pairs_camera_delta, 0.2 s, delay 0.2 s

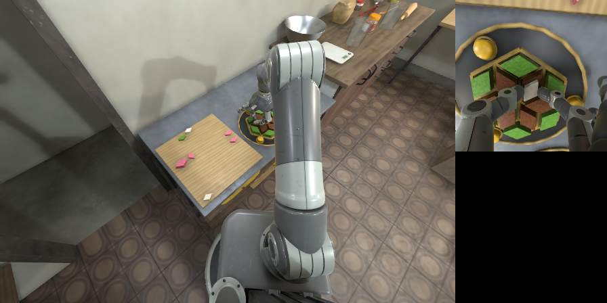R 164 -172 977, -1 53 85, -68 -63 38, 21, tips 0 -24 176, 30 112 166, 0 21 178, -30 113 166. Camera 784, 0 -54 -84

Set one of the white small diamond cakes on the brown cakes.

position x=+0 y=-7 z=-10 grip=+5 thumb thumb_x=+0 thumb_y=-3 thumb_z=+0 index index_x=+0 index_y=+0 index_z=+0 middle middle_x=+0 middle_y=+2 middle_z=+0 ring ring_x=+0 ring_y=+0 ring_z=+0
